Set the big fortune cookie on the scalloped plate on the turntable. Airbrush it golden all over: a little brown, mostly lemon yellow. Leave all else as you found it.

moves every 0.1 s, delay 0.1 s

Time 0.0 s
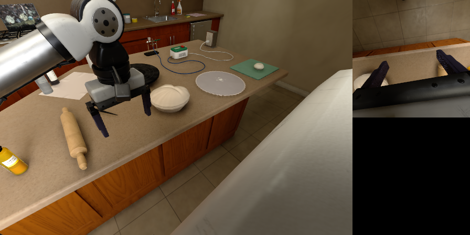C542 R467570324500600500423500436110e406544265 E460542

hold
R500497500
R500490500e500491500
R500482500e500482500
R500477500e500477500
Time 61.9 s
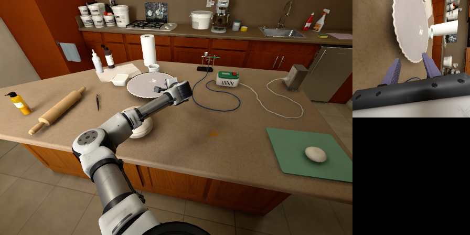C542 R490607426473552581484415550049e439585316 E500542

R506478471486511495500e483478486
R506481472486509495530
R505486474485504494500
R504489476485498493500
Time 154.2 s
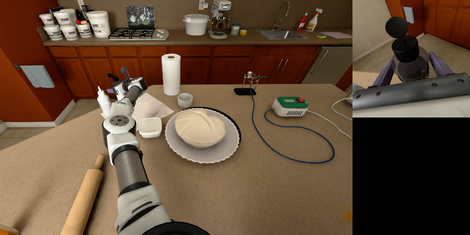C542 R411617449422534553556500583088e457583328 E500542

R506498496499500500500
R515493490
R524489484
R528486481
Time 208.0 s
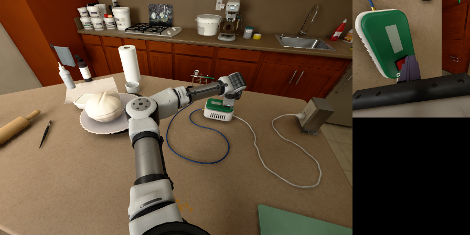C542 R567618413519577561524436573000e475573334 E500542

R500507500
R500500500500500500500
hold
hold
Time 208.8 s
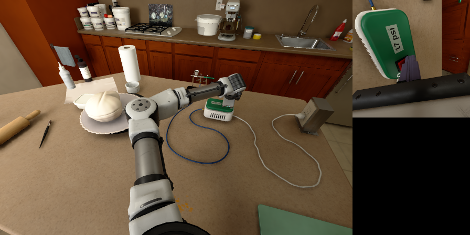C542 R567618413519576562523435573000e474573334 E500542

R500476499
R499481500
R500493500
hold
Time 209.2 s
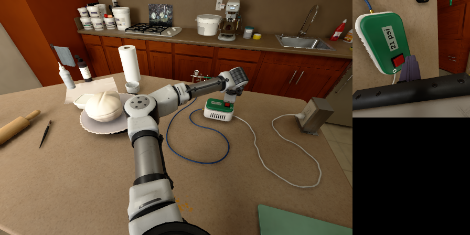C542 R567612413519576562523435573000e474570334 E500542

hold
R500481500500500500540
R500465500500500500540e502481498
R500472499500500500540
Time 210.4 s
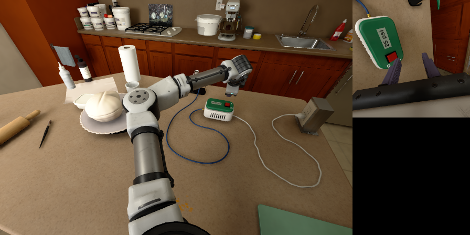C542 R567602413519576562523436573048e475565334 E500542

R500500501
R497500507502498499500
R491499517506495498500e497499499
R484498528510492497500e496499499
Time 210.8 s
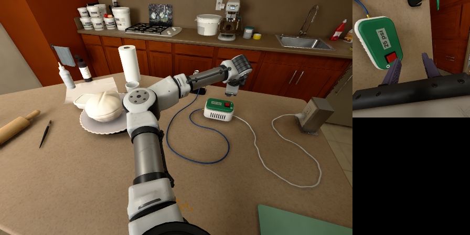C542 R566602415519575564521434572048e475565334 E500542

R479496537514490495500e495501499
R474495543517489494500e495501499
R469491547520489494500e494499498
R467488547523492493500e491499497
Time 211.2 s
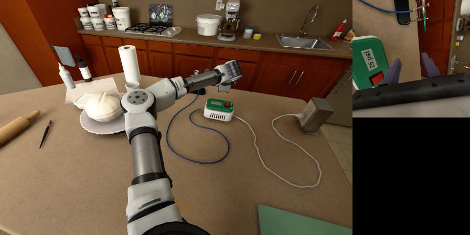C542 R556600432513558580506419558048e473565333 E500542

R467488543523496494500e489502497
R468490538522499495500e490501497
R471493532520502496500e490503497
R475497524516506498500e489502496
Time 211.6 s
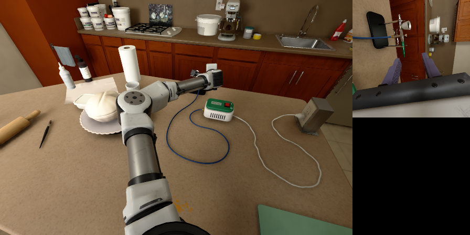C542 R543596449513529595496405529048e469566332 E500542

R478503518512508501500e490501496
R481507512509509502500e491501497
R484511508505508503500e492501497
R486513505502507503500e494500498
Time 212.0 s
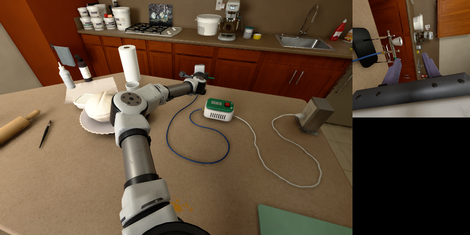C542 R536596456523514596499401515048e466566331 E500542

R490511503501506503500e495501498
R493508501500504502500e496502499
R496505500e498500499
hold
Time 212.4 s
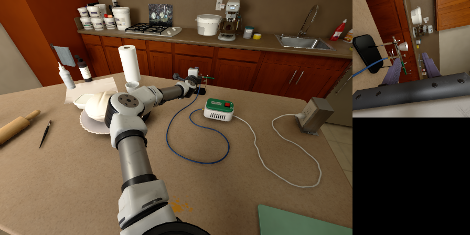C542 R531602457530514594504401513048e463566330 E500542

hold
hold
R503507510504500499500
R506514520508500498500
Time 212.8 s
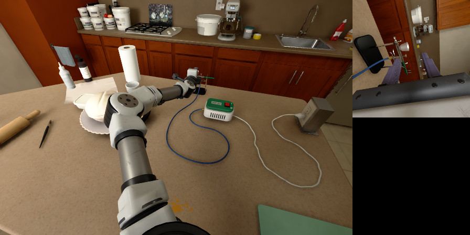C542 R531602458531513594504401513048e464569331 E500542

R507520524509500497500
R506517522509500497500
R503511512506499498500
R500505504
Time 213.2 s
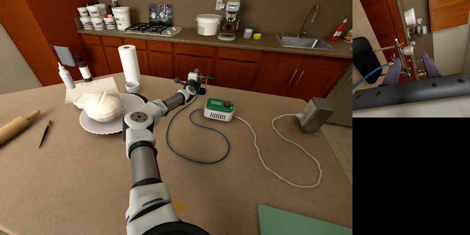C542 R534609467531501595500400501048e472590333 E500542

hold
hold
R503501504501503500500
R504503509500505500500
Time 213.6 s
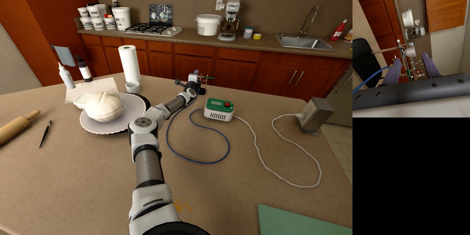C542 R534609467531500595500400500048e473592333 E500542

R504505513
R504501515500501499500e527512505
R506500514e530509505
R504501513e529503504
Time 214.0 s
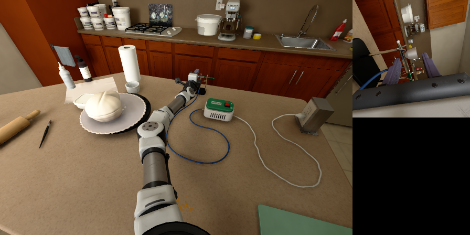C542 R536611473535500594499400500048e484597335 E500542

R504501511501500501500e528497504
R504500506503500507500e518497503
R505500501504499512500
R505501499505499515500
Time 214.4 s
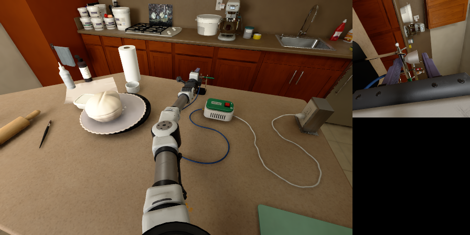C542 R538611476535500594504400498048e491596336 E500542

R506501499505500516500
R505501499505500516500
R504501498505499514495
R503501498503500509500
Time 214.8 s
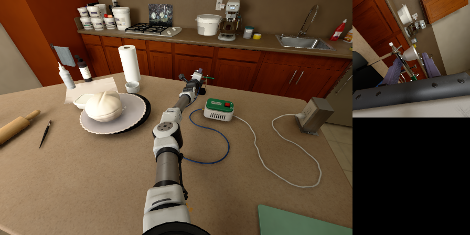C542 R540612476535500594529405490048e492598335 E500542

R501501499501500503500
R500501500
R499502500
R499502500500500500495
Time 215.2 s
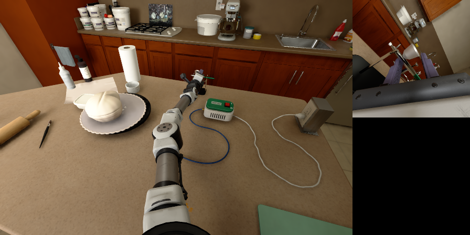C542 R541612476534500594533406488043e492598335 E500542

R499502500
R500502501500500500497
hold
R500499500
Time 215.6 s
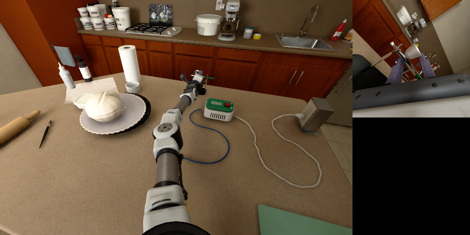C542 R540613476534500594533406488035e492598335 E500542

hold
hold
hold
R499499500499500495495
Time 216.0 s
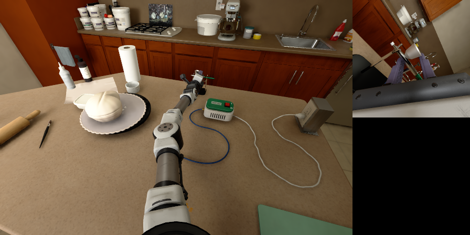C542 R540613476534500594533406488035e492598335 E500542

R498499501497500491500
R498499501498499493500
hold
R500500500500500499495
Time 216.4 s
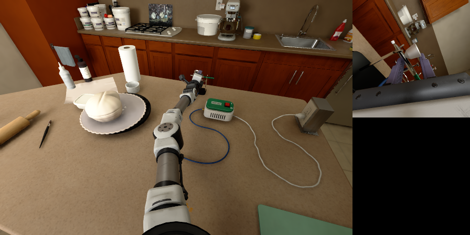C542 R540613476534500594525404491033e492599335 E500542

R500500500500500500495
R500500500500500500495
R500500500500500500495
hold
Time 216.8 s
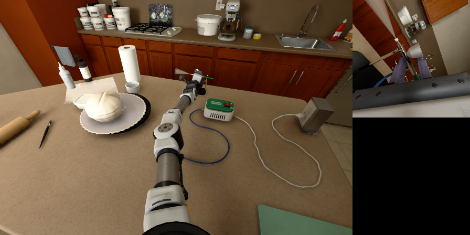C542 R540613476534500594525403491026e492599335 E500542

R500499500500500500495
hold
hold
R498494500
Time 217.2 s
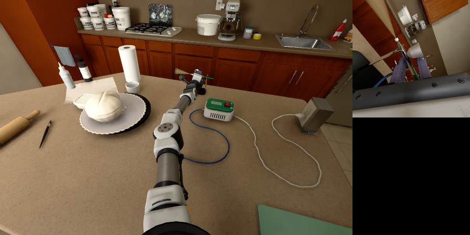C542 R540613476534500594525404491025e492599335 E500542

R495489500500500499500
R493486500499500499500
R493486500499500499500
R490485501e492498500
